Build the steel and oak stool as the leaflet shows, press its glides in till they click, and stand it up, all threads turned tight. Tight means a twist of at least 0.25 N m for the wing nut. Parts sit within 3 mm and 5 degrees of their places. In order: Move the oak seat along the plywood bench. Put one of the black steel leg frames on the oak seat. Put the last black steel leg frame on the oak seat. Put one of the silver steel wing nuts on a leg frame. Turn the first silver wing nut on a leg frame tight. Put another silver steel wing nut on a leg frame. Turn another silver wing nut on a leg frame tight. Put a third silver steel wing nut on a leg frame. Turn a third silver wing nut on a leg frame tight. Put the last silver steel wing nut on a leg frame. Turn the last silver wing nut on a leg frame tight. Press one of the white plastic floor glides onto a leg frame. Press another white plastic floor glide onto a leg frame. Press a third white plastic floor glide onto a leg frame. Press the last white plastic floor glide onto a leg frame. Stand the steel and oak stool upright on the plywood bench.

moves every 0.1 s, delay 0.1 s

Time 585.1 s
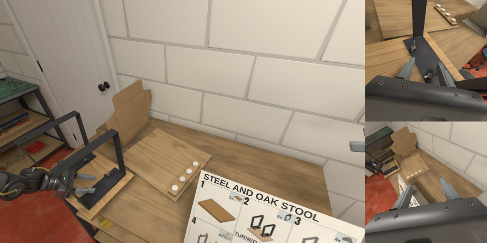C537 R600565324453557567582500558070e663541225 L407668361578555529535500406055e363579294

L471502499
L474503508
L484501510
hold
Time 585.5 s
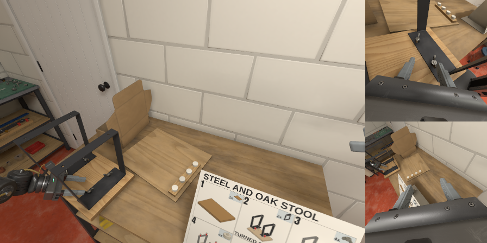C537 R600565324453557567582500558070e663541225 L398669361578555529535500406056e364581294

hold
hold
hold
hold
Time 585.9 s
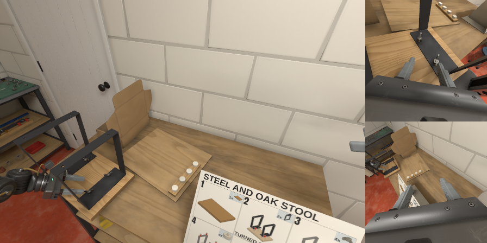C537 R600565324453557567582500558070e663541225 L397668362578555529535500406055e364581294

L500500513
L502500524
L513500524
L525501517
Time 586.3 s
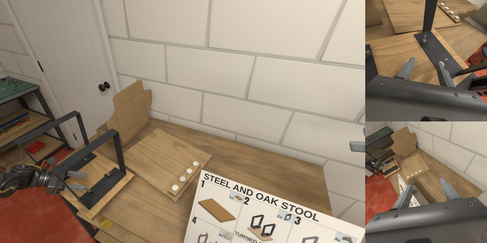C537 R600565324453557567582500558070e664541225 L398668369578555529535500406055e368584299

L531502504
L529502492
L517501482
L505500477
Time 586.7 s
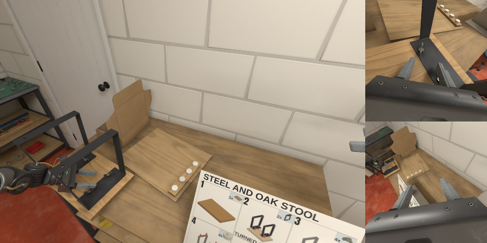C537 R600565324453557567582500558070e663540225 L409669367578555529535500406055e366581298

L496500480
L491501486
L492501493
hold
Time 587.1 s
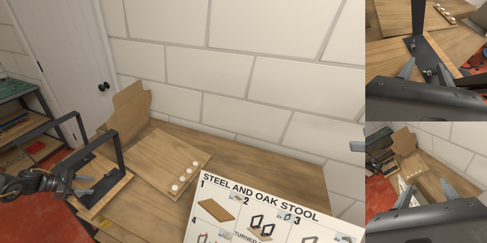C537 R600565324453557567582500558070e663541225 L407668361578555529535500406055e363579295

L502502497
L506502495500500501495
L504503493499502504500
L499503492497504508500
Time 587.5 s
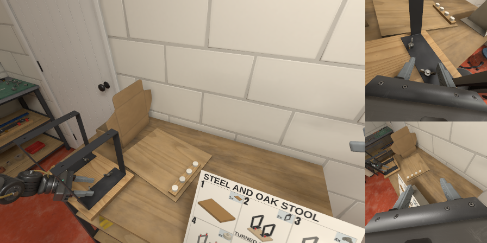C537 R600565324453557567582500558070e663541225 L408669359577557528534500406055e363578294

L495503494497506511500
L493504495496506511500
L495503497497504508500
hold
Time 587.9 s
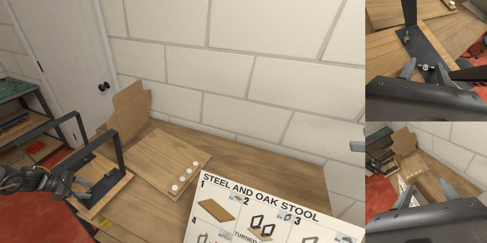C537 R600565324453557567582500558070e663540225 L406671357570568520527500404050e363573297

hold
L500500500500500500460
L500500500500500500460
L500500500500500500460
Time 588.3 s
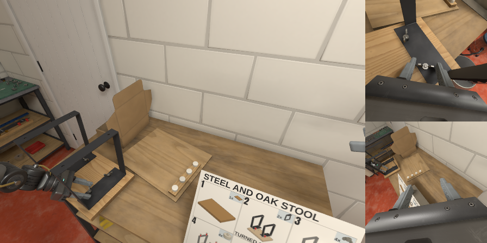C537 R600565324453557567582500558070e663541225 L406671357570569520527500404046e363572297

L500500500500500500460
L500500500500500500490
L500500500500500500490
L500500500500500500490
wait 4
L500500500500505500500
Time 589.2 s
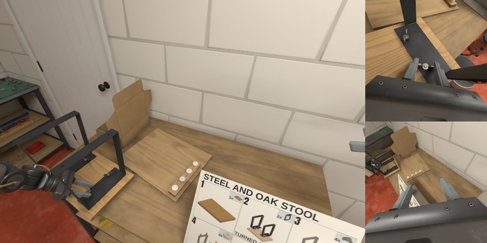C537 R600565324453557567582500558070e663541225 L406671357570569520527500404038e363572297

L500500499500509500500
L500500499500512500500
L500500499500512500500
L500500499500512500500
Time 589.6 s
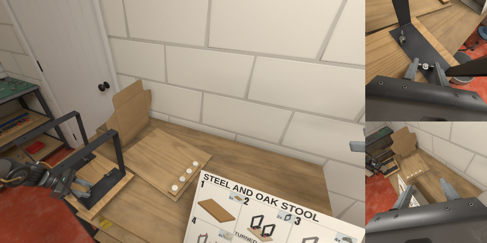C537 R600565324453557567582500558070e663541225 L406671356572569509512500401038e367573302

L500500499500512500500
L500500499500512500500
L500500499500511500500
L500500500500508500500
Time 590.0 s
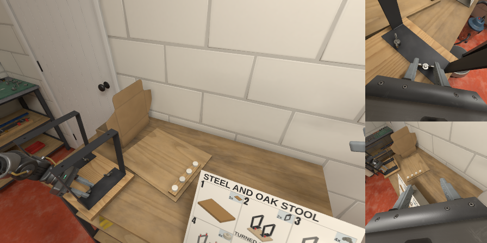C537 R600565324453557567582500558070e663540225 L406671356573569497496500400038e372573308

hold
hold
hold
L500500499500505500500
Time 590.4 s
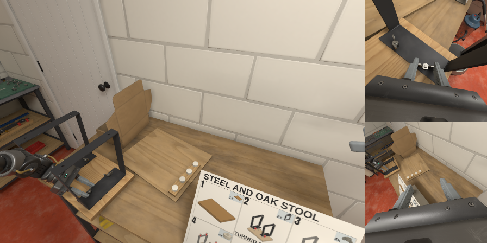C537 R600565324453557567582500558070e663541225 L406671356572569495493500400038e373574310

L499500499500509500500
L500500499500508500500
hold
L500500500
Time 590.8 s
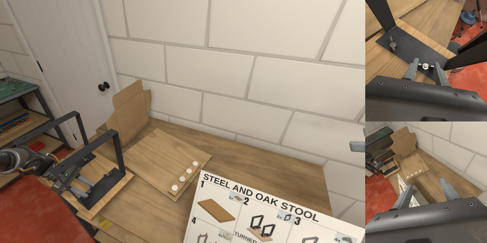C537 R600565324453557567582500558070e663541225 L406671356572569489485500401038e376574312

hold
L500500500500502500500
L500500499500504500500
L500500499500507500500
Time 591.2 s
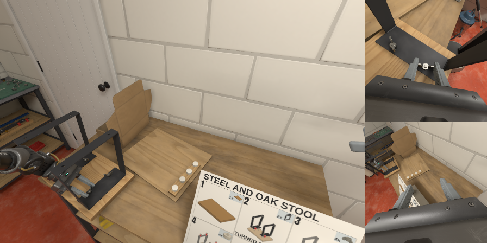C537 R600565324453557567582500558070e663541225 L406671356572569488484500401038e376574313

hold
hold
hold
L500500500500502500514
hold
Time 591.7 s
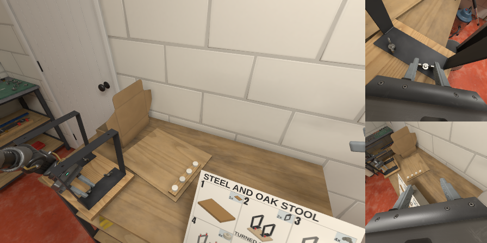C537 R600565324453557567582500558070e663541225 L406671356571569486480500402038e378575314

hold
hold
hold
L500500499
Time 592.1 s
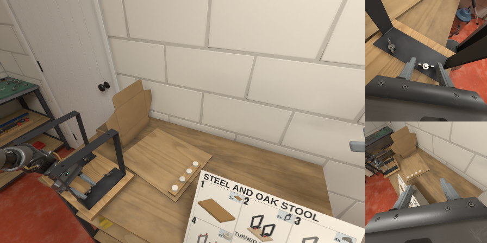C537 R600565324453557567582500558070e663541225 L406671356571569485479500402052e379575314

L499493499
L499481500500499500500
L498476502500494500500
L495481503499488500500
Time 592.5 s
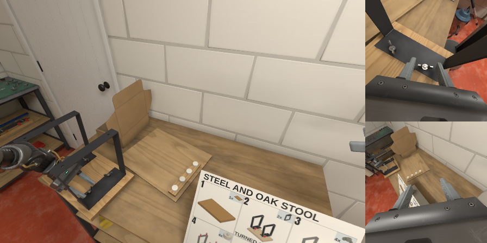C537 R600565324453557567582500558070e663541225 L406666356571569486480500402052e375569312

L492486505500484500500
L491489507500482499500
L491490507500481499500
L491490507500481500500
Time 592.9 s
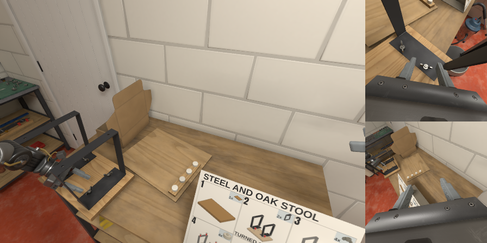C537 R600565324453557567582500558070e663541225 L403660359573568503504499400052e366566303

L491490507500481500500
L491490507500481500500
L491490506500481500500
L490490507501481500500
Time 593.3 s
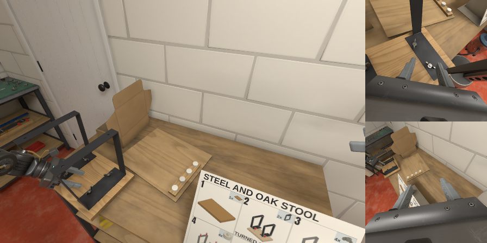C537 R600565324453557567582500558070e663541225 L399656361569569523532499405052e359564293

L489491507501480500500
L489490506500480500500
L492492504500485500500
L496496502
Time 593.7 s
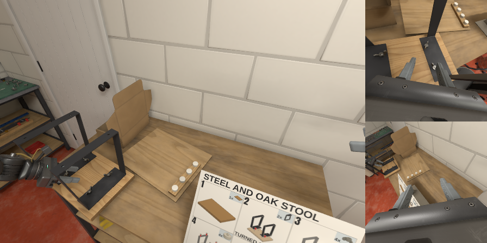C537 R600565324453557567582500558070e663541225 L395652364560569541557500418052e355562284

hold
hold
hold
L497490501500495499500e495501489
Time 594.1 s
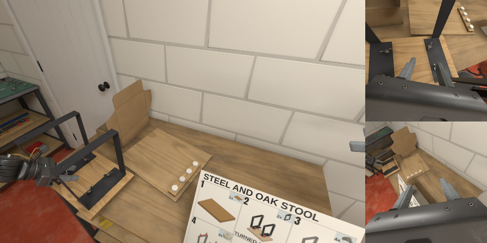C537 R600565324453557567582500558070e663541225 L394652364559569543559500420052e354562283

L495477503500490499500
L495463502500491500500
L498453501
L500448500500499500500
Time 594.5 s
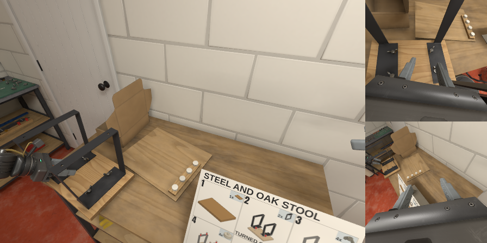C537 R600563324453557567582500558070e663540225 L392639366554568549568500426052e351558274

L500445501
L500445501
L501446501500500500494
L508451502
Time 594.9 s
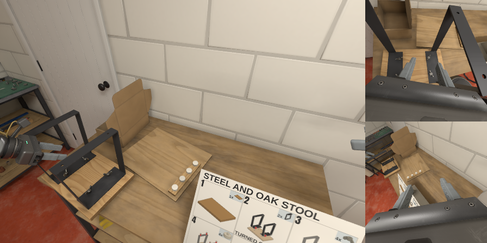C537 R600564324453557567582500558070e663540225 L392616366554568550568500427052e349556268

L517460504500499500500
L531473507500498499500
L543485510501496499500
L551493511501496499500
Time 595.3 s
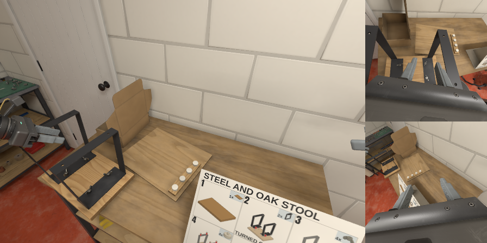C537 R600563324453557567582500558070e663540226 L401601368553567552570500429046e350554272

L554497511501496499500
L554497512501495499500e512493529
L555497512502495499500e514491534
L553496511502496499500e517492536
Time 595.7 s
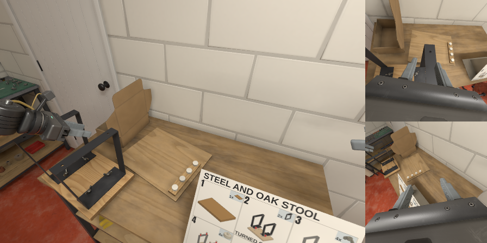C537 R600563324453557567582500557070e663540225 L424599373550566556575500434046e355551285

L554498510501496498500e521493539
L555497511502495498500e526490542
L555497512502495499500e530489543
L554496512502495499500e534491543
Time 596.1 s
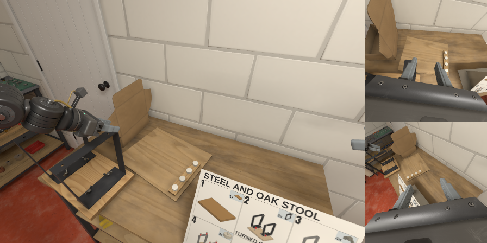C537 R600563324453557567582500557070e663540225 L447598378547564561579500439046e365547302

L553497511501496499500
L554498511501496499500
L553498511501495499500
L554497511502495499500
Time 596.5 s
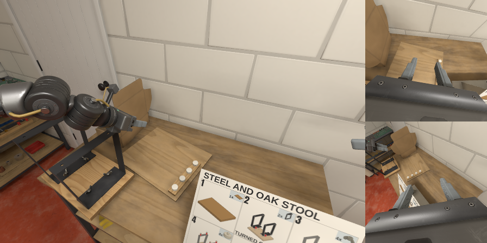C537 R600563324453557567582500557070e663540225 L470597383544562565583500444046e383544320

L554496511502495499500e555490534
L553497511501495499500e558489530
L554497511501495499500e559490525
L554497510502496499500
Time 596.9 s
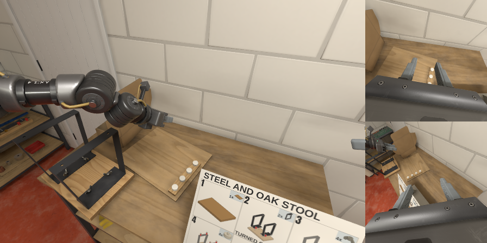C537 R600563324453557567582500557070e663540225 L493596388540560569587500451046e407540333

L552498510502496499500
L547504509501496499500
L539512508501496499500
L525527505
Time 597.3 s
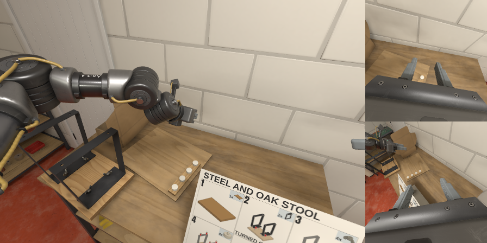C537 R600563324453557567582500557070e663540225 L514597392536558573590500456046e430541339

L512540503501499500500e515526504
L503550501e507529503
L499554500
L499556499
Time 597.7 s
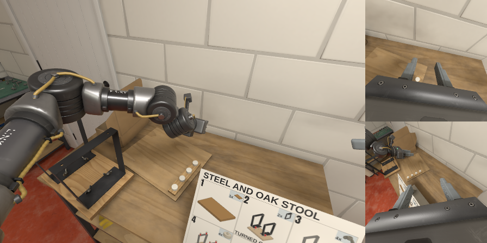C537 R600563324453557567582500558070e663540225 L520614394535558574591500457046e435553341

L500556499
L500555499
L499555499
L499555500e511530496
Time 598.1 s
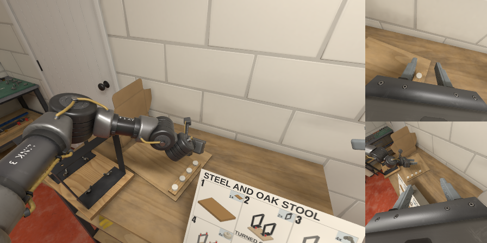C537 R600563324453557567582500558070e663540225 L519638394535558574590500457046e437568340

L499554500
L500543499
L500529499
L500514500
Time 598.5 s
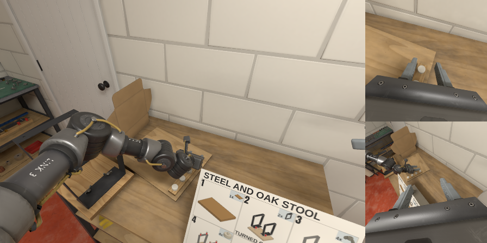C537 R600563324453557567582500558070e663540225 L519658393535557574590500457046e442579338

hold
hold
hold
hold
L500508504500499500500
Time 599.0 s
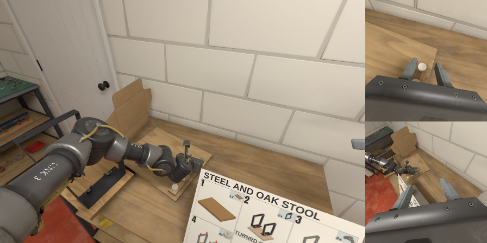C537 R600563324453557567582500558070e663540225 L519660394535557574590500457046e442580338

L500517508
L500520508500499500500
L500517507
L500515504
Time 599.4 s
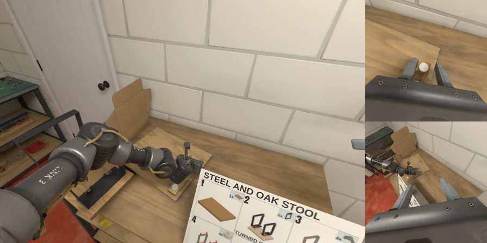C537 R600563324453557567582500558070e663540225 L519667397534557575591500459046e445585336

L500512501
L500506500
hold
L500500500
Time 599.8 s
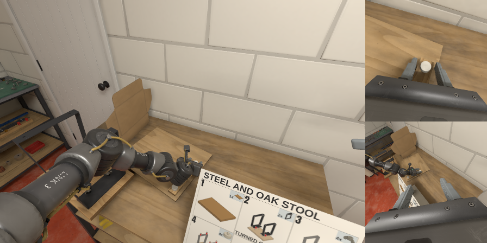C537 R600563324453557567582500558070e663540225 L520671397534557575591500458046e447588335

L499500500500500500460
L499500500500500500460
L500500500500500500460
L500500500500500500463
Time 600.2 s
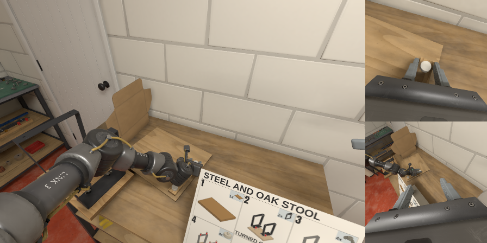C537 R600563324453557567582500558070e663540225 L520671397534557575591500458026e447588335

hold
hold
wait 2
L500493500
L500484500
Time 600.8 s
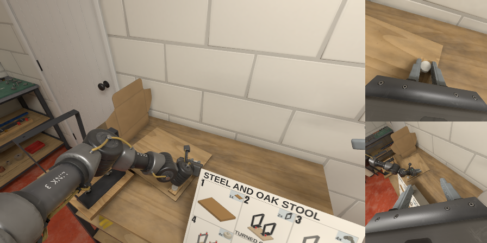C537 R600563324453557567582500558070e663540225 L520670397534557575591500458025e447587335

L499467499
L499454499e486467510
L499445499
L500444498
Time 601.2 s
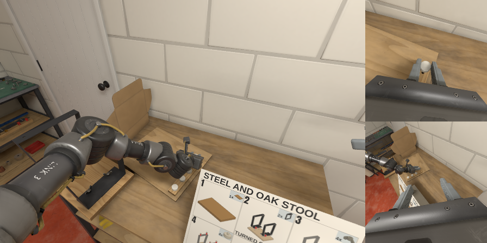C537 R600563324453557567582500558070e663540225 L519653397534557575591500458025e441575339

L499444499
L500444499
L499444499e492465503
L499443499
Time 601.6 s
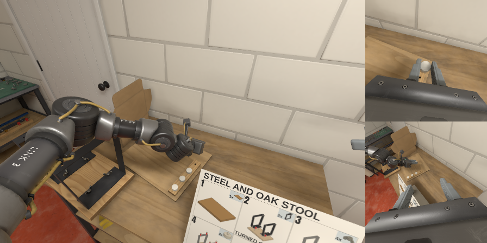C537 R600563324453557567582500558070e663540225 L519629396534557575591500458025e435561340

L500444499
L499444499
L496447499499499500500
L491451499499498500500
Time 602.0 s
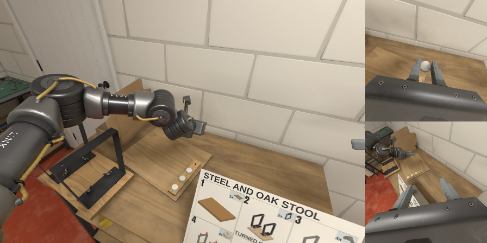C537 R600563324453557567582500558070e663540225 L518606396534558574591500459025e433548340

L480463501500496500500e489473496
L467476502500495500500e479480495
L454488504500493500500e470489494
L445495505500492500500
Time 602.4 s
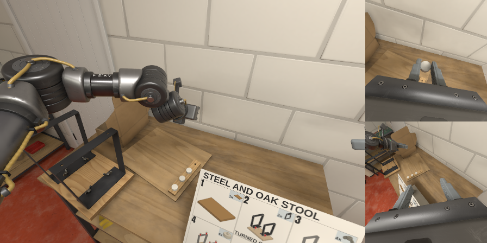C537 R600563324453557567582500558070e663540225 L505594396528558577594500466025e424539338

L442498505500491500500
L442499504500491500500
L443499504500491501500
L443498504500490501500e465498486
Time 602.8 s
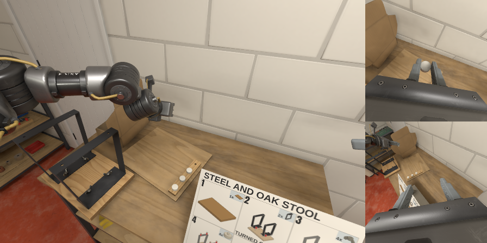C537 R600563324453557567582500558070e663540225 L481594398518558580597500478025e408539333

L443498504500491500500e464498484
L442498504500491500500e463500482
L442499504500491500500e466502482
L442499504500491500500e468501481
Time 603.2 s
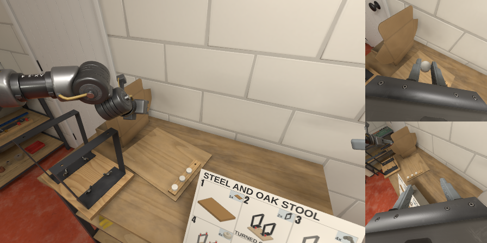C537 R600563324453557567582500558070e663540225 L456593399507558581600500491025e392539326

L443499504500491500500e469503480
L444498504500491500500
L443498504500491500500
L443498504500491500500
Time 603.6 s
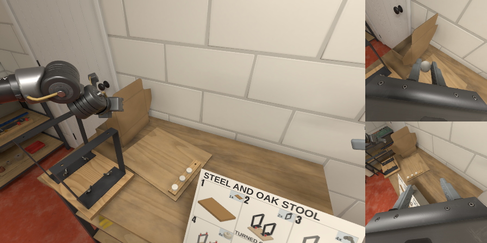C537 R600563324453557567582500558070e663540225 L432592401497558582600500504025e379541316

L442499503500490500500
L442499503500490501500
L442498503500491501500e480503479
L443498503500491500500e481502477
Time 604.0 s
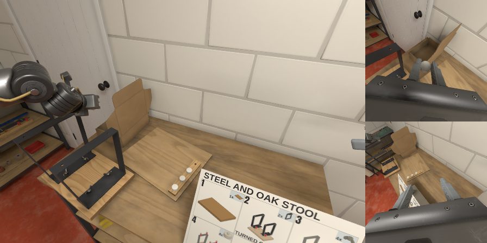C537 R600563324453557567582500558070e663540225 L408592402485558580598500518025e370543307

L443498503500491500500
L444500503500491500500
L454510503500493500500
L468520502501495500500
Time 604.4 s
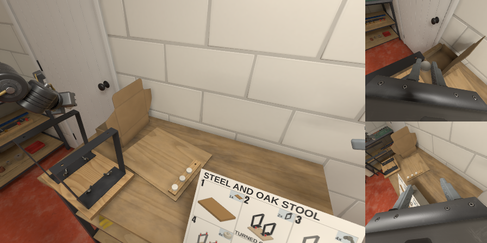C537 R600563324453557567582500558070e663540226 L385593403476558578596500530025e364546300

L483525501501497501500
L494524500
L500515499
L501505499
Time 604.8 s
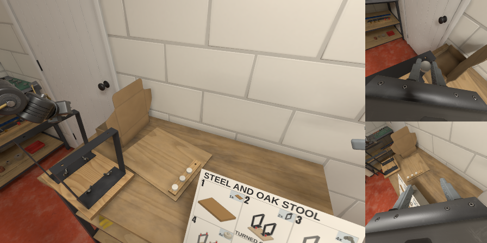C537 R600563324453557567582500558070e663540225 L380602403473557577595500532025e362550298

hold
hold
hold
hold
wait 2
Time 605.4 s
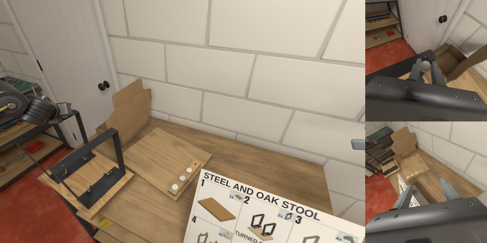C537 R600563324453557567582500558070e663540225 L380602403474557578595500532025e362550298

L501499500
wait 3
L497501510
L493502520
L492502525
